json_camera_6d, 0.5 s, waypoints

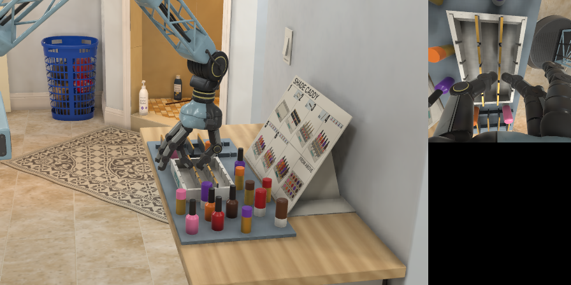R -52 53 1771, -13 94 31, -97 -5 -24, 7, tips 0 -16 175, 30 95 176, 0 14 177, -30 95 176. Camera 738, 4 -94 -34
{"arm": {"position": [-0.052, 0.053, 1.771], "rotation": [0.206, 0.334, -0.920, -0.970, -0.054, -0.237], "gripper": 0.007, "thumb": [0.000, -0.016, 0.175], "index": [0.030, 0.095, 0.176], "middle": [0.000, 0.014, 0.177], "ring": [-0.030, 0.095, 0.176]}}

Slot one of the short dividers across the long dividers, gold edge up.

{"arm": {"position": [-0.075, -0.019, 1.846], "rotation": [0.207, 0.340, -0.917, -0.969, -0.057, -0.239], "gripper": 0.012, "thumb": [0.000, -0.019, 0.176], "index": [0.030, 0.123, 0.159], "middle": [0.000, 0.017, 0.178], "ring": [-0.030, 0.121, 0.160]}}
